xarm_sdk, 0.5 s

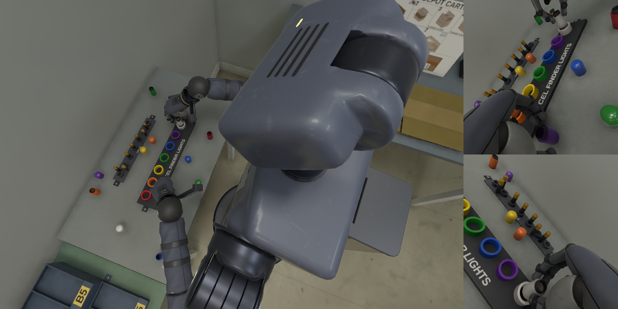R 486 -166 928, 0 0 -100, 91 42 0, 16, tips 14 32 124, 24 63 125, 6 63 125, -10 43 56, -22 42 51. L 370 96 895, 0 1 -100, -86 50 0, 41, tips 15 -19 124, 24 -75 125, 6 -75 125, -10 -40 66, -22 -39 60. Base. Camera 96 153 1777, 14 -31 -94, -90 -44 0
right.set_servo_cartesian([486.5, -166.1, 928.1, 179.9, -0.1, 115.1])
right.set_gripper_position(141)
right.move_thumb(14.5, 32.1, 123.8)
right.move_index(24.0, 62.8, 124.9)
right.move_middle(5.8, 63.3, 124.8)
right.move_ring(-10.0, 43.0, 55.7)
right.move_little(-21.9, 41.8, 50.6)
left.set_servo_cartesian([370.1, 95.9, 895.4, 179.9, 0.4, -120.1])
left.set_gripper_position(365)
left.move_thumb(15.0, -18.7, 124.4)
left.move_index(23.6, -75.1, 125.3)
left.move_middle(5.8, -74.8, 125.3)
left.move_ring(-9.8, -39.7, 66.5)
left.move_little(-21.6, -39.0, 60.0)
base.move(0.0, 0.0, 0.0)

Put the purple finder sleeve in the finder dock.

right.set_servo_cartesian([485.9, -166.8, 907.8, 179.8, -0.1, 115.1])
right.set_gripper_position(8)
right.move_thumb(18.0, 55.8, 114.8)
right.move_index(21.9, 50.7, 120.9)
right.move_middle(5.6, 52.5, 120.6)
right.move_ring(-10.2, 43.3, 55.5)
right.move_little(-21.5, 41.8, 50.6)
left.set_servo_cartesian([369.9, 95.7, 895.6, 180.0, 0.4, -120.1])
left.set_gripper_position(369)
left.move_thumb(15.1, -18.4, 124.4)
left.move_index(23.8, -74.8, 125.3)
left.move_middle(5.8, -75.0, 125.4)
left.move_ring(-9.9, -40.0, 66.3)
left.move_little(-21.3, -38.9, 59.4)
